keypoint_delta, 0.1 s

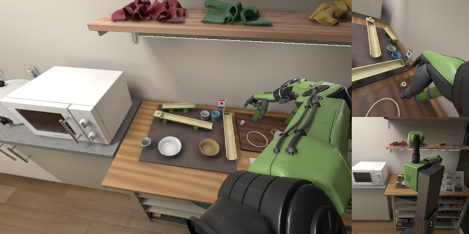R 411 529 580, -12 99 -2, -53 -4 85, 57, tips 16 -2 125, 15 96 126, 6 44 75, -10 41 66. Base. Head -40 45. Camera 694, 0 70 71, 100 0 0

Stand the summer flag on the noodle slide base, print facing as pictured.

R481516519496501519523500503t500512500i500489500m500499501r500500500
